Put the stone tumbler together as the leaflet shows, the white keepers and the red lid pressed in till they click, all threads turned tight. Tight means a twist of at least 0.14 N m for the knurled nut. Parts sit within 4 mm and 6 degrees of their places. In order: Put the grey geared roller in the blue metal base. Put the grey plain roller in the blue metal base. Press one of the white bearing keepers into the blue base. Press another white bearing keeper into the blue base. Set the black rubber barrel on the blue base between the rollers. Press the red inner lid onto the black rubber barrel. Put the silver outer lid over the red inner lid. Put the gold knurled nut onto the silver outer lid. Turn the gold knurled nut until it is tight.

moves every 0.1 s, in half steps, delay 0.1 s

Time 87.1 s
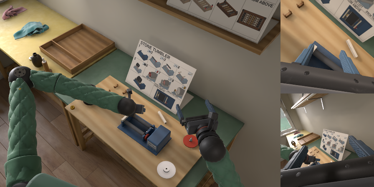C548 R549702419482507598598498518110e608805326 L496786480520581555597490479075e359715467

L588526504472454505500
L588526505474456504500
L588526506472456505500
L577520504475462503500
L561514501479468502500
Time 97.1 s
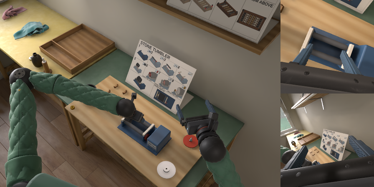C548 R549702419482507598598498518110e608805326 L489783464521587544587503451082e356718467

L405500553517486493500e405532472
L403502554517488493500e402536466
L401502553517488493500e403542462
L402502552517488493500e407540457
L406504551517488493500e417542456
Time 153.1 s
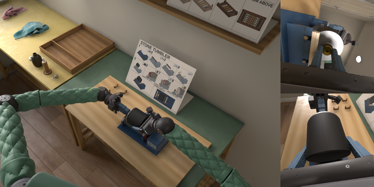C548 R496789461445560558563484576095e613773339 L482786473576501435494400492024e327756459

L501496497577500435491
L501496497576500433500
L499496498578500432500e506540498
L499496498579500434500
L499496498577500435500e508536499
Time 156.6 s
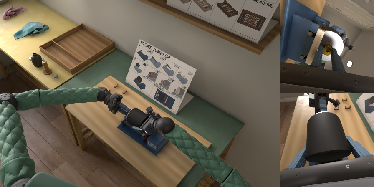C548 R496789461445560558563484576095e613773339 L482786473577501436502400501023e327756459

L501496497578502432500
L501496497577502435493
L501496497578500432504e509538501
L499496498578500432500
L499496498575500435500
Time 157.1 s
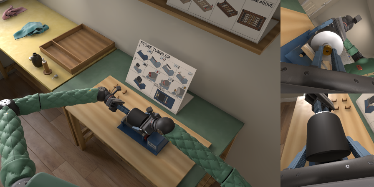C548 R496789461445560558563484576095e613773339 L482786473576501435451436441023e326763458

L499496498576500433500e508538499
L499496498576500433500
L501496497577500435500
L501496497578502432500e510538498
L499496498578502432500
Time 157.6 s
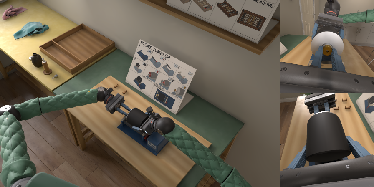C548 R496789461445560558563484576095e613773339 L482786473577501436438528426023e325772456

L499496498577500435500
L499496498572500439500e511542496
L500496500561500448500
L500496500537500468510
L501496497490500508505e511498506
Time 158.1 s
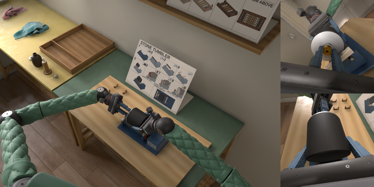C548 R496789462445560558563484576095e613773339 L482786473577501436472590468023e326782454

L501496497446500548500
L501496497427500564500e510470513
L499500498421500566500
L499496498421498566500e509470512
L499496498424500567500
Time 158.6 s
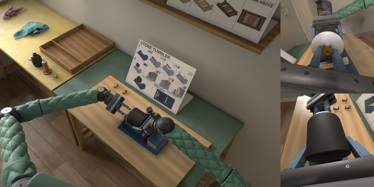C548 R496789461445560558563484576095e613773339 L482787473577500436441540430028e326776456

L501496497424500567500e512466513
L501498497424500567500
L501496497422500568500
L501496497423500565500e513468512
L501496497423498565500
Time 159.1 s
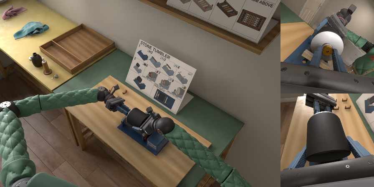C548 R496789461445560558563484576095e613773339 L482786473576500435446445436028e326766458

L501496497425500567500
L500498496424500567500e514472509
L500496496425500565500
L499496498424500567500e517470510
L499500498425500565500
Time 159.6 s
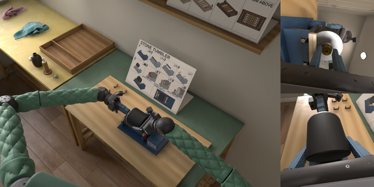C548 R496789461445560558563484576095e613772339 L482786473576500435498400498028e327757459

L501496497441500552500e517474510
L501496497457500539500
L501496497478500520500
hold
hold
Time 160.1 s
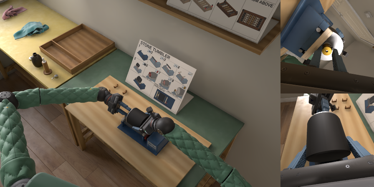C548 R496789461445560558563484576095e613773339 L482786473576500435532414538028e328751460

hold
L499496498535500473489
L499496498566500445500e505530502
L499498496577500435500
L501496497576500433500
L501496497576502433500e507534501
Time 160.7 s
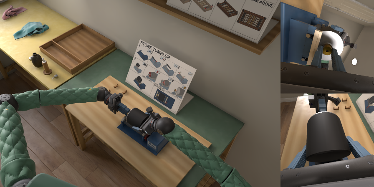C548 R496789461445560558563484576095e613774339 L482786473577501436501400500024e327756459

L501496497578502432492
L503496497577500435500
L500498496576500433500e506540498
L501496497578500432500
L501496497578500432500
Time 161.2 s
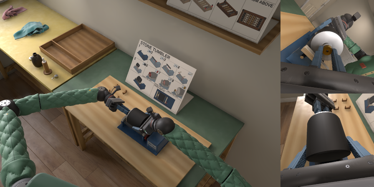C548 R497789461445560558563484576095e613773339 L482786473576501435447443437024e326765458

L501498497576500433500e508538499
L501496497575500435500
L501496497579500434500
L501498497579500434500e512542497
L501498497577500435500
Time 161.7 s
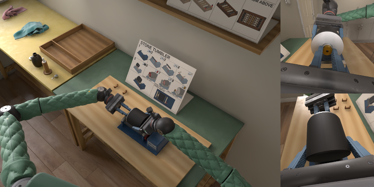C548 R497789461445560558563484576095e613773339 L482786473577501436440537429024e325774456

L501496497575500435500
L501496497560500450500e512534497
L501496497539500467510
L501496497488500509505
L501498497446500548500e509476512
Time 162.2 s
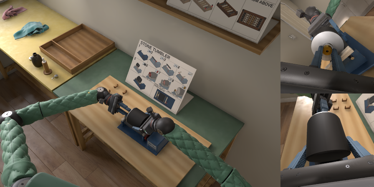C548 R497789461445560558563484576095e613773339 L482786473577500436474592469025e325782454

L499500496425500565500
L499496498422500568500e510466513
L499498498422500568500
L501496497423500565500e512468513
L501496497423500565500
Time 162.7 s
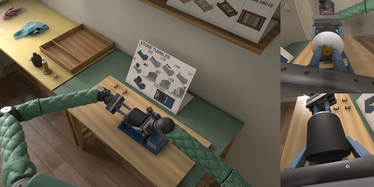C548 R497789461445560558563484576095e613773339 L482786473577501436439530427029e325774456

L501496497425500567500
L501498497424500567500e513470512
L501496497425500565500
L499496498425500565500e513472510
L499496498424500567500
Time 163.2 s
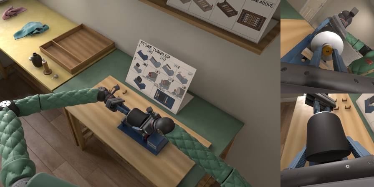C548 R497789461445560558563484576095e613773339 L482786473576501435449439440029e326764458

L501496497424500567500e515468511
L501498497424500567500
L500498496424500567500e517472510
L500496496427498564500
Re499504503 L501496497441498552500e517474510
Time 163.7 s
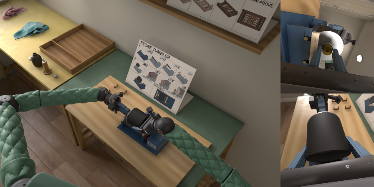C548 R497789461445560558563484576095e613773339 L482786473576500435511401512028e328754460

L499498498461500533488
L499496498510502492500
L499496498555500454500
L499496498574500438500e504538500
L499496498579500434500e504534500
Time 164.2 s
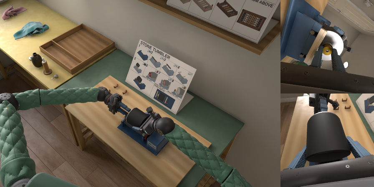C548 R497789461445560558563484576095e613773339 L482786473576500435514402515023e328754460

L501496497578500432492
L501498497578500432500e506542500
L501496497575500435500
L501496497577500435500e506534500
L501496497578500432500
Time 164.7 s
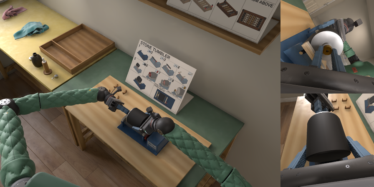C548 R496789461445560558563484576095e613772339 L482786473576501436456428446023e326763458

L501496497578500432500
L501496497577500435500e508536499
L501496497577500435500
L501496497575500435500
L501496497577500435500e512540497
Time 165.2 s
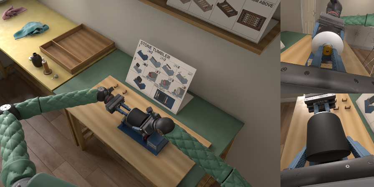C548 R496789461445559558563484576095e613773339 L482786473577501436437518425023e325772456

L501496497577502435500
L501496497575502435500e511542496
L499498498559500448500
L499496498537500468510
L499496498490500508505e509494507
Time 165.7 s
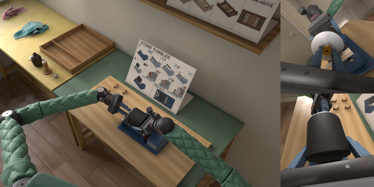C548 R496789461445560558563484576095e613772339 L482786473577501436470589465023e326782454

L501496497446500548500
L501498497425500565500
L499498498423500565500e509470512
L499496498424500567500
L499496498424500567500
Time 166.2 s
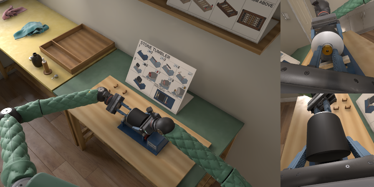C548 R496789461445560558563484576095e613772339 L482787473577500436444549433028e325776456

L501498497423500565500e512468513
L501496497423498565500
L501496497424500567500
L500498496424500567500
L501496497424500567500e515472511
